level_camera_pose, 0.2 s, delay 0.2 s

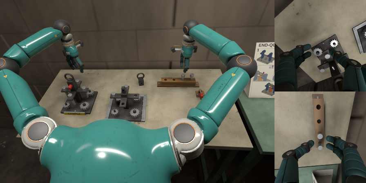R 222 586 780, 0 100 7, 6 -7 100, 31, tips 0 -25 145, 12 23 146, -12 23 146. L -375 555 785, 0 100 0, 77 0 -64, 48, tips 0 33 145, 12 -32 147, -12 -32 147. Base. Camera 1571, -5 70 72, 100 7 0
R556647445500600507506493600031t500500500i500500500m500500500 L406639446500600500577500436048t500500500i500500500m500500500 B500500500

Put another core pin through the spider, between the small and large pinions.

R556648445501600507506493600031 L406639446500600500577500436049
